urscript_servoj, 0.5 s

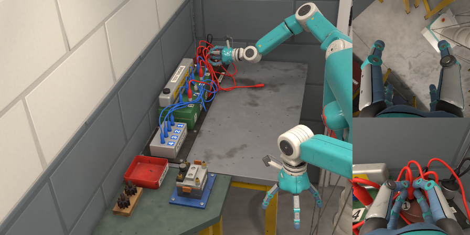R joints 36 97 -69 91 -33 -36 -83, 529 -695 936, 90 -41 -16, -40 -61 -69, 13, tips 0 -12 122, 11 0 122, 0 15 122, -17 0 122. L joints 118 97 -109 132 -71 78 -39, 327 347 984, 0 -1 -100, -1 -100 1, 126, tips 0 73 123, 73 0 123, 0 -73 123, -73 0 123. Torso joints 387. Base. Camera 528 1243 1881, 8 -83 -55, -100 -4 -9
servoj([0.6367, 1.6888, -1.2053, 1.5926, -0.5706, -0.6321, -1.4501]) # right
rq_move(229) # right
set_thumb([0.000, -0.012, 0.122]) # right
set_index([0.011, 0.000, 0.122]) # right
set_middle([0.000, 0.015, 0.122]) # right
set_ring([-0.017, 0.000, 0.122]) # right
servoj([2.0638, 1.6929, -1.8949, 2.3109, -1.2438, 1.3667, -0.6727]) # left
rq_move(0) # left
set_thumb([0.000, 0.073, 0.123]) # left
set_index([0.073, 0.000, 0.123]) # left
set_middle([0.000, -0.073, 0.123]) # left
set_ring([-0.073, 0.000, 0.123]) # left
set_torso([0.387])
set_base([0.000, 0.000, 0.0000])

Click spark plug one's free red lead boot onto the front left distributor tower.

servoj([0.6245, 1.6518, -1.2127, 1.5558, -0.5827, -0.6176, -1.4403]) # right
rq_move(255) # right
set_thumb([0.000, 0.007, 0.110]) # right
set_index([-0.016, 0.000, 0.102]) # right
set_middle([0.000, -0.013, 0.103]) # right
set_ring([0.011, 0.000, 0.103]) # right
servoj([2.0649, 1.6852, -1.8936, 2.3075, -1.2412, 1.3673, -0.6689]) # left
